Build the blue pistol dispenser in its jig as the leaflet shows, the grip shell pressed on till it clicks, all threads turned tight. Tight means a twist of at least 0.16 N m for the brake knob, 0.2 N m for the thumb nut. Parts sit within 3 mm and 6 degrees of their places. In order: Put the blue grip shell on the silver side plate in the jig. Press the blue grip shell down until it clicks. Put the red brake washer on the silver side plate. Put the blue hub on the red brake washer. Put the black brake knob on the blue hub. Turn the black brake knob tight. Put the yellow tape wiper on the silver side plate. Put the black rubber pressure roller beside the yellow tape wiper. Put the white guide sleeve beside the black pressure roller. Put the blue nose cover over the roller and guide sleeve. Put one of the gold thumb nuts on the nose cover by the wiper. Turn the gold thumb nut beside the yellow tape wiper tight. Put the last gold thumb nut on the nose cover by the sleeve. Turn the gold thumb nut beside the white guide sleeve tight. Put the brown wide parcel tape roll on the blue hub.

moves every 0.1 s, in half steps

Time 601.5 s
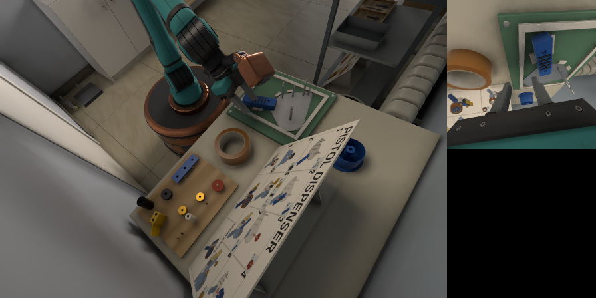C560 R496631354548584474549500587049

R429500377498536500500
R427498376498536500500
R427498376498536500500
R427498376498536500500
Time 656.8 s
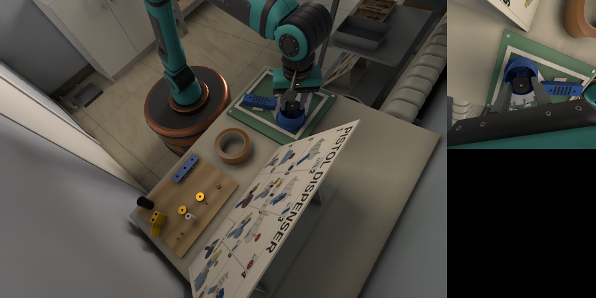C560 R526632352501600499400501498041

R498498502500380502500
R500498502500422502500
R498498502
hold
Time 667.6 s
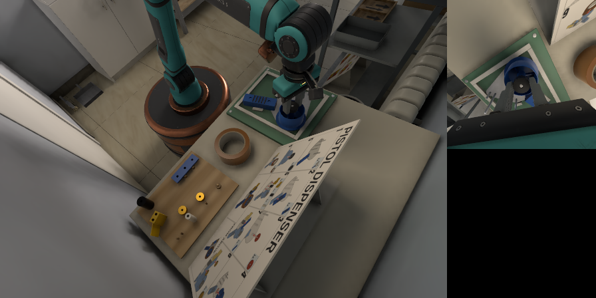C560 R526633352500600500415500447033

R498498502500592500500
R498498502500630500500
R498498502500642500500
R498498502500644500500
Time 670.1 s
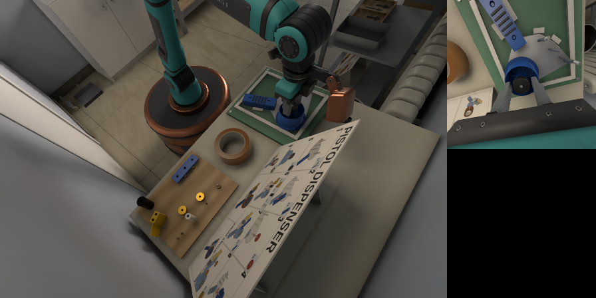C560 R526633352500600500566500575041

R498498502500390500500
R498498502500366500500
R498498502500356500500
R498496500500354500500
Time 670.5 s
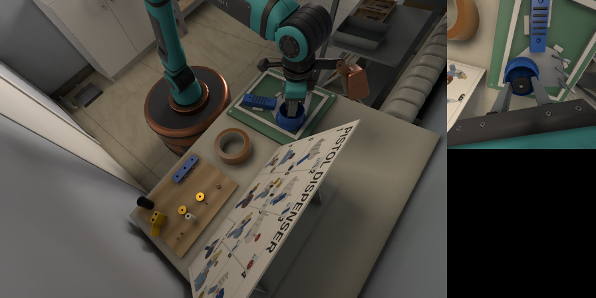C560 R526633352500600500505500600041

R498498500500354500500
R498498502500354500500
R500498502500356500500
R500498502502354500500
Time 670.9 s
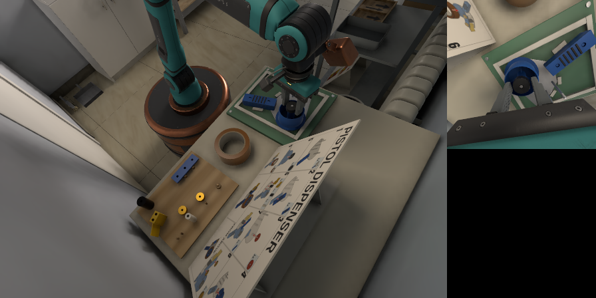C560 R526633352500600499430501572041

R500496500502354502500
R498498500500354502500
R498498500500356502500
R498498502500356500500
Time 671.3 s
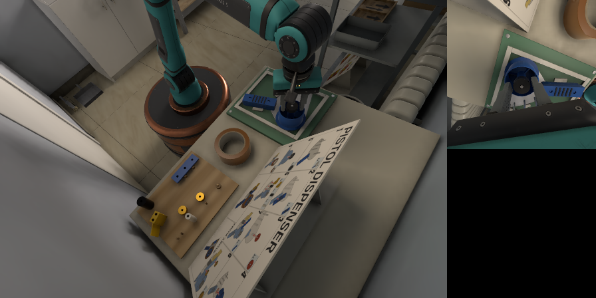C560 R526633352500600499400500498041

R498496502500380500500
R500496502500422500500
hold
R500498502
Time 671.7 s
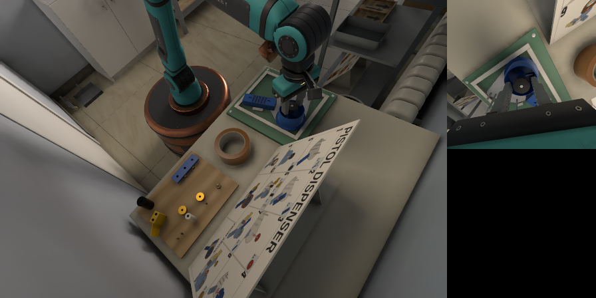C560 R526633352501600500415500447041

R498498502500498502460
hold
hold
hold
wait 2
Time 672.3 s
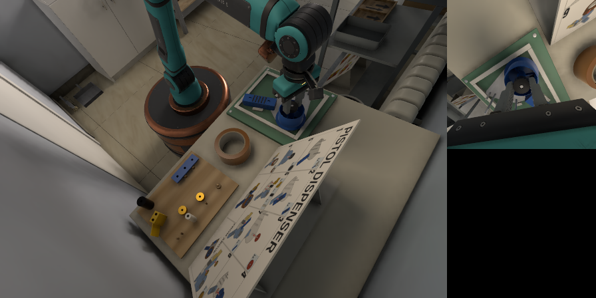C560 R526633352500600500416500446032

R498498502500542500500
R498498502500584500500
R498498502500618500500
R498498502500628500500
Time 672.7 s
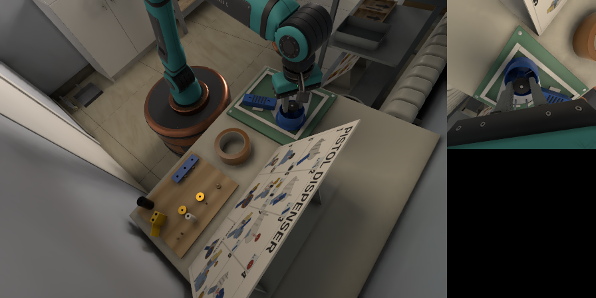C560 R526633352500600500401500488032

R498498502500630500500
R498498502500632500500
R498498502500632500500
R498498502500632500500
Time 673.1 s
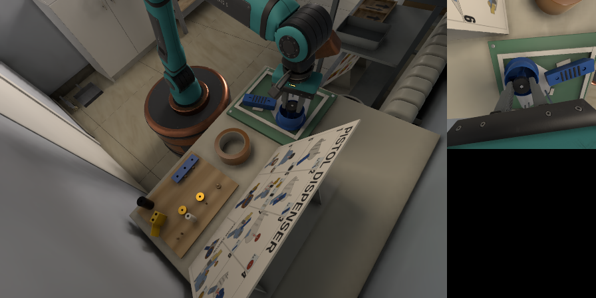C560 R526633352500600500418500558032

R500498502500632500500
R500498502500626500500
R500498502500602500500
R498498502500574500500
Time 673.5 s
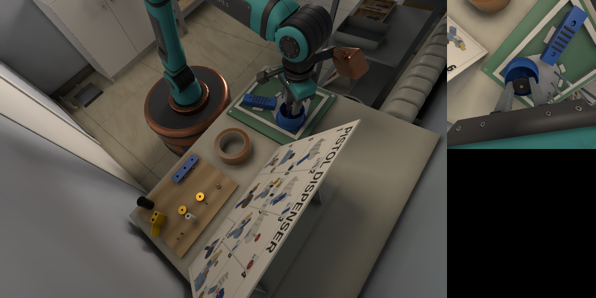C560 R526633352500600500472500596032

R498498502500554500500
R498498500500544500500
R498498500500540500500
R498498500498540500500
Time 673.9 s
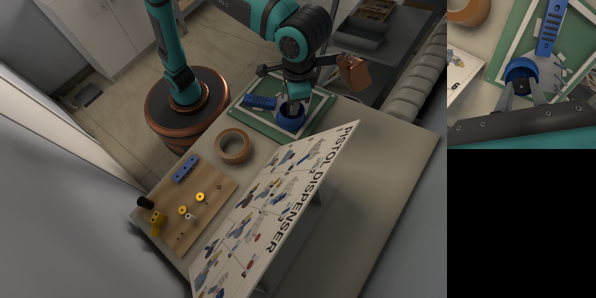C560 R526633352500600500497500600032

R498498502498540500500
R498498502500540500500
R498498502500540500500
R498498502500538500500
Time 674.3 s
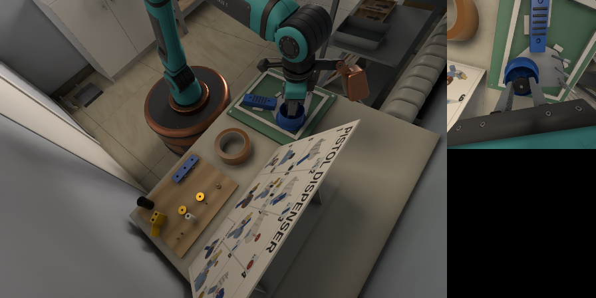C560 R526633352500600500519500598032

R498498502500532500500
R498498502500524500500
R498498502500518500500
R498498502500516500500
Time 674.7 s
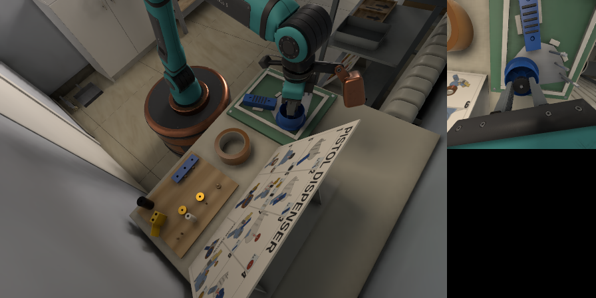C560 R526633352500600500532500595032

R500498502500516500500
R498498502500498500500
hold
hold
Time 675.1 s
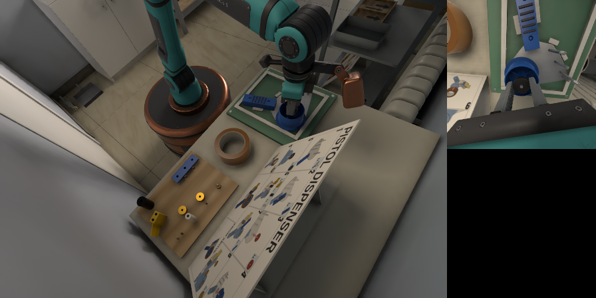C560 R526633352500600500533500594032

hold
hold
R498498500500504500500
R498498500500510500500
hold
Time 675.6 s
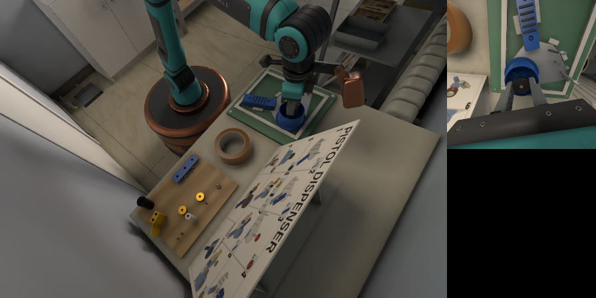C560 R526633352500600500534500594032

R500498502500508500500
hold
hold
hold
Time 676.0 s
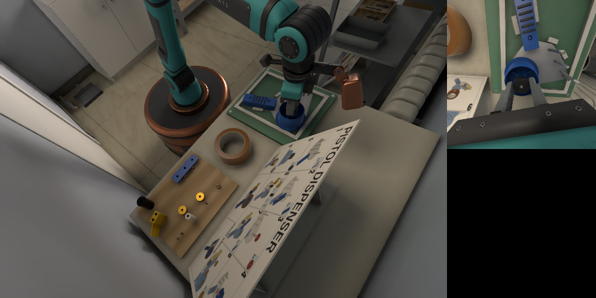C560 R526633352500600500537500593032

R500498502500502500512
hold
hold
hold
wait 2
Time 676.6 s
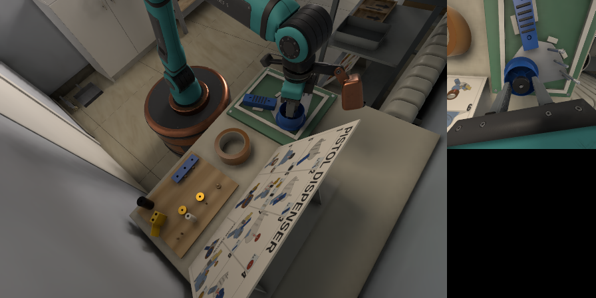C560 R526633352500600500537500593044

R498476500
R496456499
R484438491498504498500
R468438480493512497500
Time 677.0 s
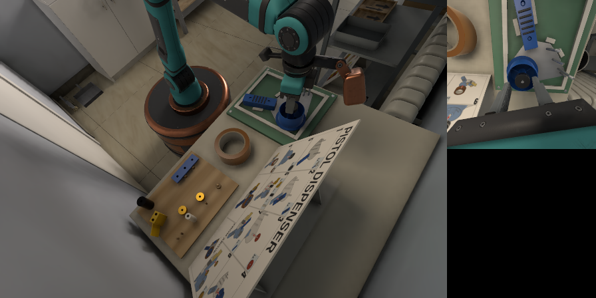C560 R525627351500600500538500592044

R444454462487522494500
R425472449482534493500
R413488437478540492500
R408496434476544492490
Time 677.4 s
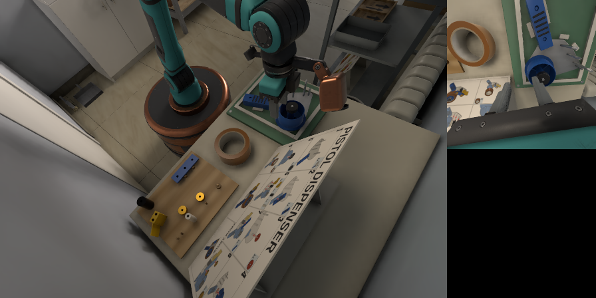C560 R514622342504599490555506584044

R408500432476544490500
R406498433474544491500
R406498433476544490500
R404498433474544493500
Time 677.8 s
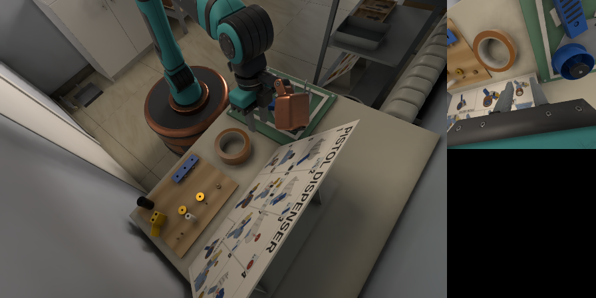C560 R499622331505597476574512566034

R404498433476544492500
R404498433474544493500
R404498433474544493500
R404498433474544493500
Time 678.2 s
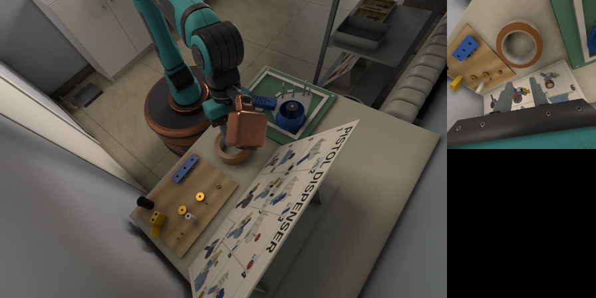C560 R484622320502593463588516544034

R404498433474546491500
R402496433474546491500
R402496435474546491500
R400496436476544492500
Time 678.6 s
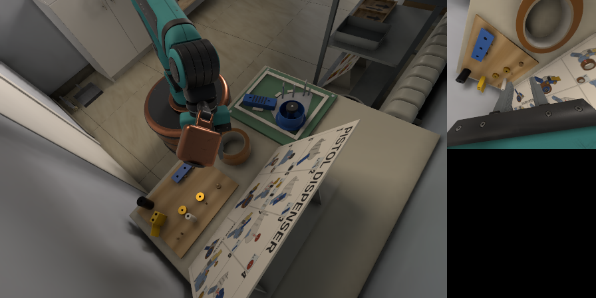C560 R468622308496587451597515518034

R402496435476544492500
R402498435476544492500
R400498436474546493500
R400496436474546493500
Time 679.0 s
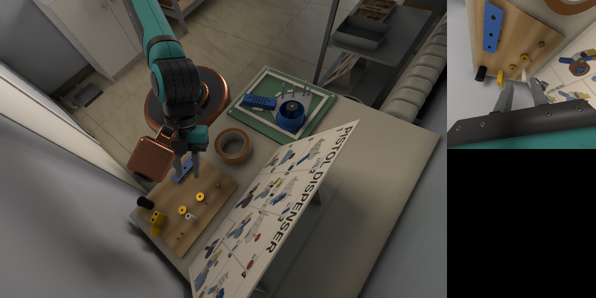C560 R453623297487581443599510492034

R400496436474546493500
R402498437476544492500
R407506441477540494500
R416516445480536494500
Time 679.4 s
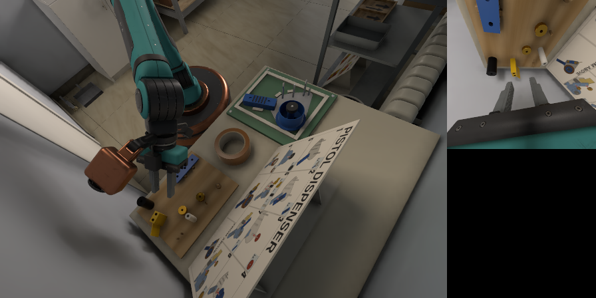C560 R437623287476574437595503467034

R439528457485524497500
R462536471491514498500
R483530485
hold
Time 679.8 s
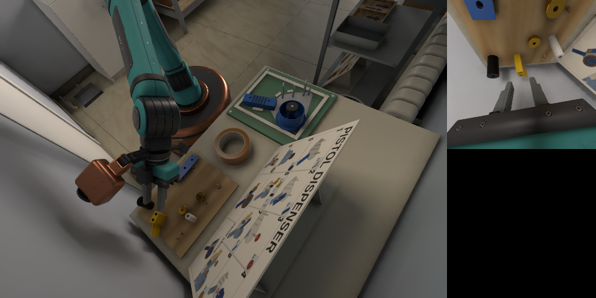C560 R431629281472572436591499460034

hold
hold
hold
R495514495
R491530487500500502500
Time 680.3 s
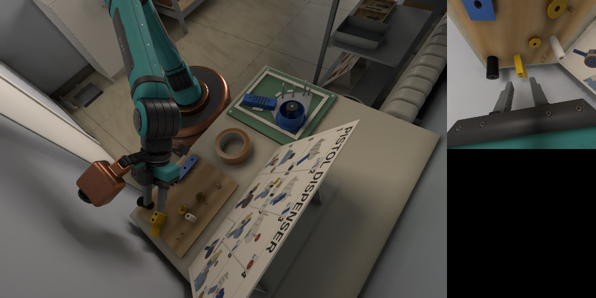C560 R431630281472571436591499460034

R486548478
R485552474
R488542478
R491528485
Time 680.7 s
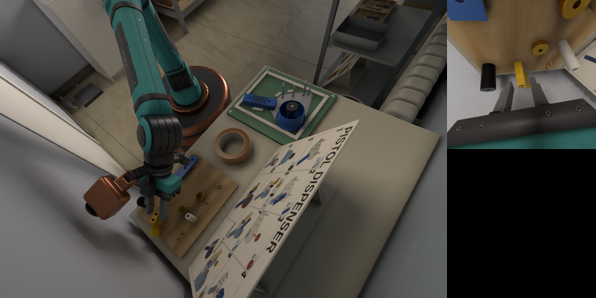C560 R429638277471571436591500460034

R497512494
hold
hold
R500498502500500500466
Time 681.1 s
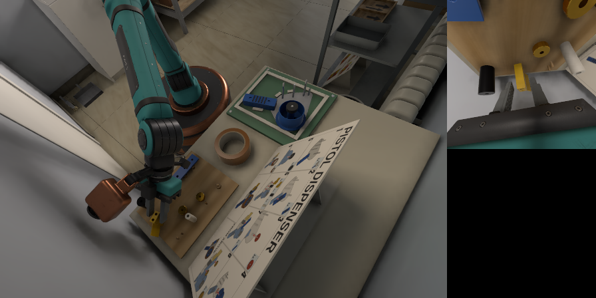C560 R428639276471571436591500460032

hold
hold
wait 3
R498476502
R501454504
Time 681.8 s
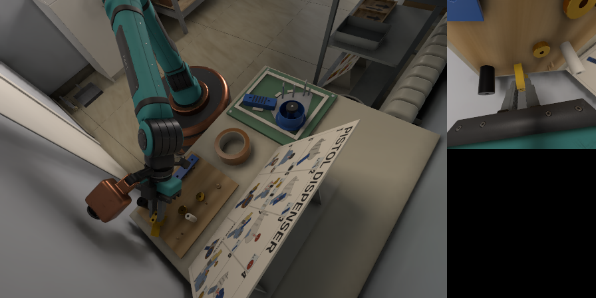C560 R428639276471571436591501460015

R511430512500496498500
R527422523500490500500
R553432543500478500500
R575448559498464500500
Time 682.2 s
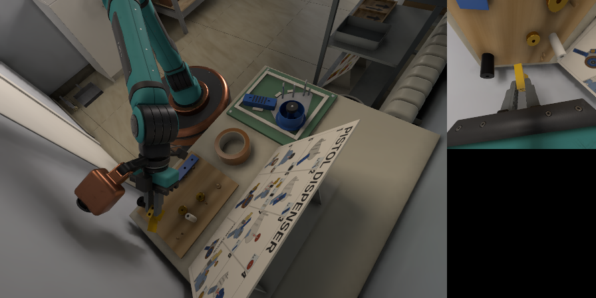C560 R432628279474572435593500464015

R591468572498454500500
R599476579500450498500
R601482582500448498500
R603482582502448498500
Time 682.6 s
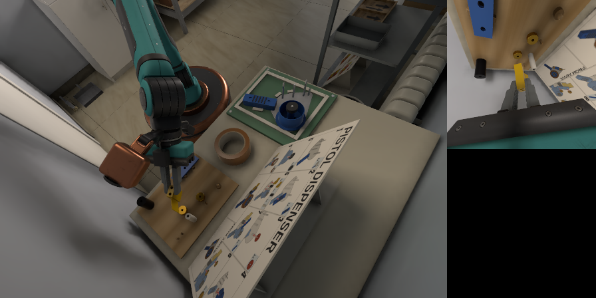C560 R447624291492571430599501489015

R604482584500448498500
R604482584500448498500
R604484586500448498500
R604484586500448498500
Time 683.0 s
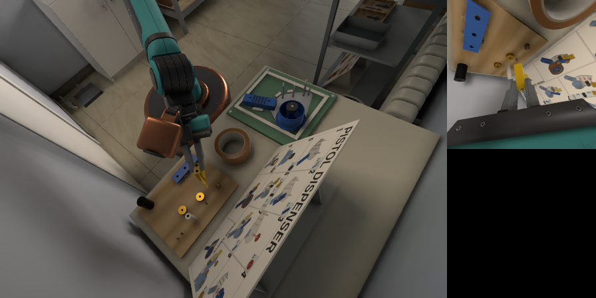C560 R463622304512571431598501517015

R604482586502448498500
R603482588502448500500
R603482588502446500500
R603482588500446498500
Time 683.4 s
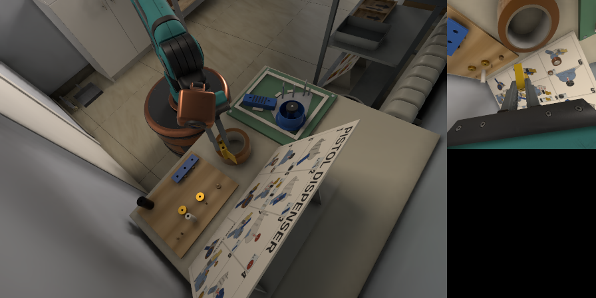C560 R480619318530571437590501544015

R603482588500446498500
R603482590500448498500
R603484590502448498500
R601484591502448498500
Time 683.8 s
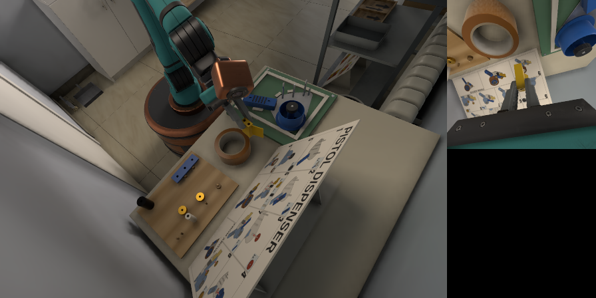C560 R496617332547571448573501568015

R599484591502446498500
R599482593502446500500
R599482593502446500500
R599482593502448500500
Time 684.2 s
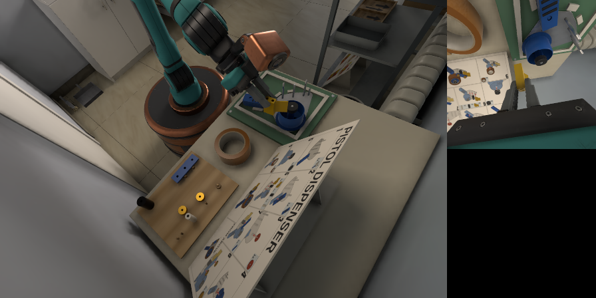C560 R512614346560572464551501586015

R599482591502448498500
R597482591502448498500
R597482591502446498500
R595484592502448498500
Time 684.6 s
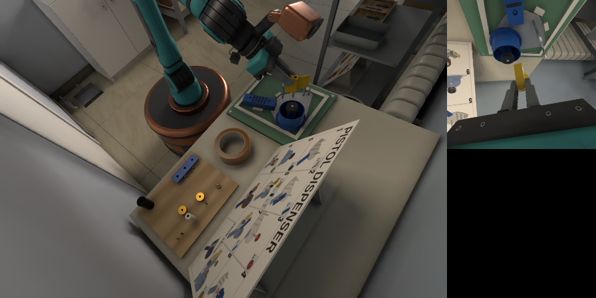C560 R527612361568572482524501597015

R588492585502452500500
R573502573502460500500
R551518551502472500500
R530532531
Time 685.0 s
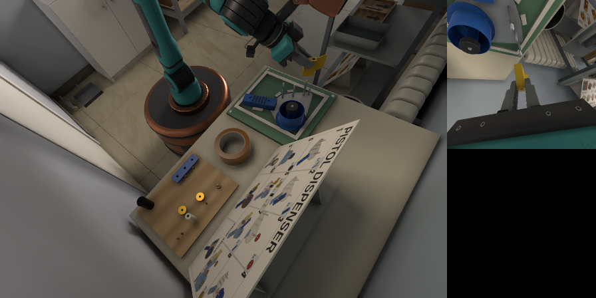C560 R540612373570572499501501600015

R513528514
hold
hold
hold
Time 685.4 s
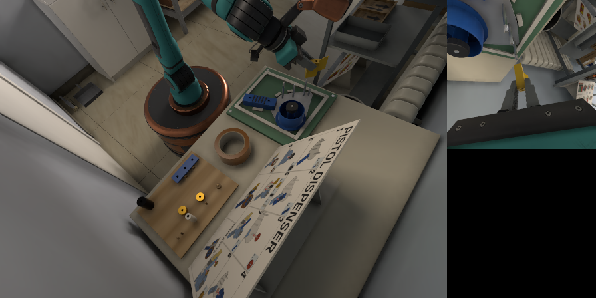C560 R542616375570571501498500600015

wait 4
R498498500
hold
hold
R498500502
R498504502
R498510500
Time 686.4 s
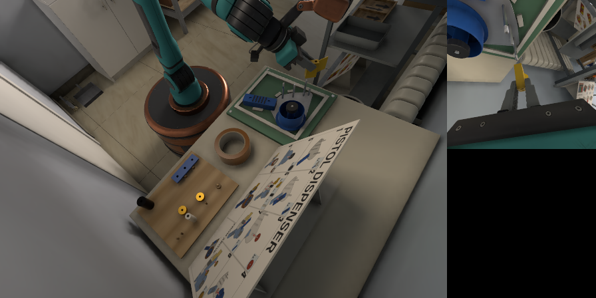C560 R542616374570572501498500600015

R498512500498502500500
R498512500
R498512502
R498512502
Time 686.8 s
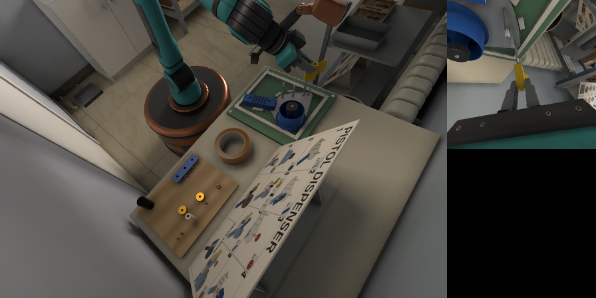C560 R542619374570572500499501600015

R498514502
R498510500
R498506500
hold
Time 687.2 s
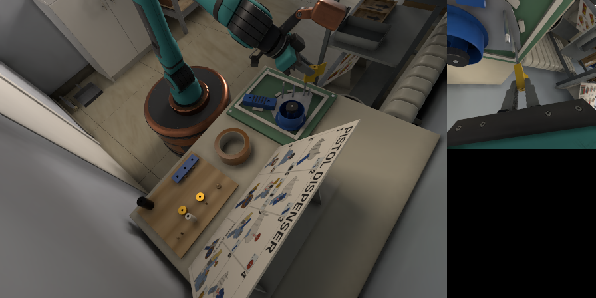C560 R542621374570572500499501600015

hold
hold
R498514502
R498532502
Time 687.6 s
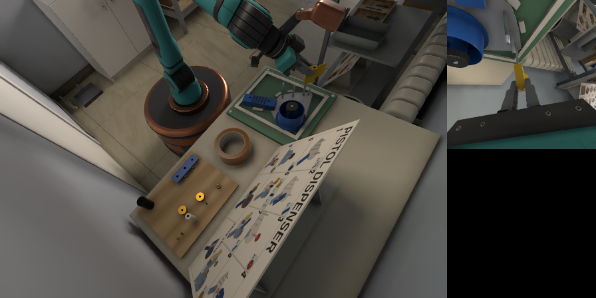C560 R542622374570572500499501600015

R498550502
R498560500
R502572500
R500560500
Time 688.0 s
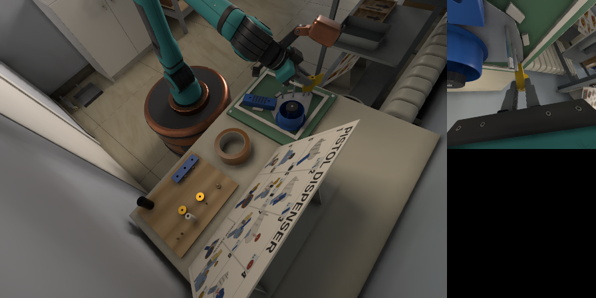C560 R542632374570572500499501600015

R498544502
R496530503
R498516502
hold
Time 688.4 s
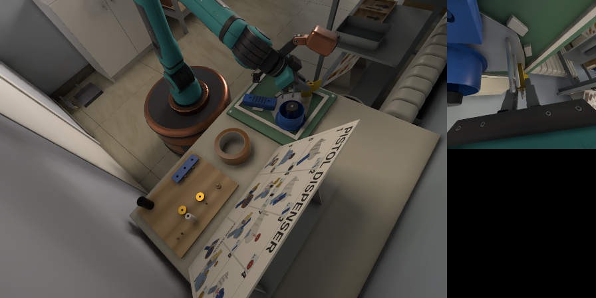C560 R542637374570572500499501600015

hold
hold
R498498500500500498512
hold
hold
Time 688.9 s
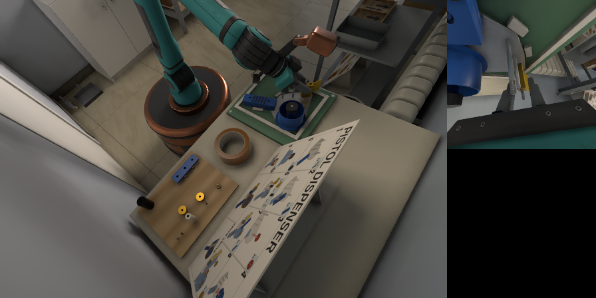C560 R542637374570571500499501600027

R498498502500500500500
hold
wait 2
R498476500
R498456500
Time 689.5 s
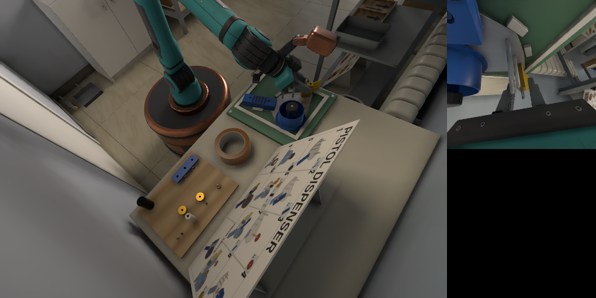C560 R542636374570571500499501600027

R487432494500502500500
R471424487500508500500
R443436470500520500500
R418458457500532500500
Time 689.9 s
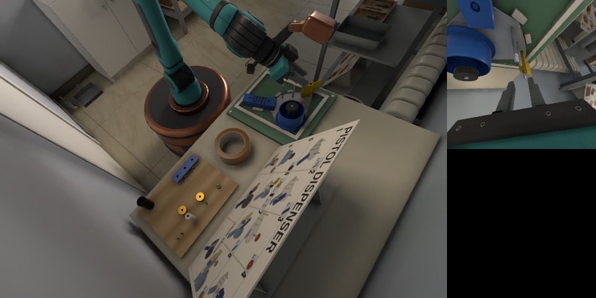C560 R536626371570571496505501600027

R398480444500542498500
R386490438500548498519
R379494434500550498500
R377496434498552500500
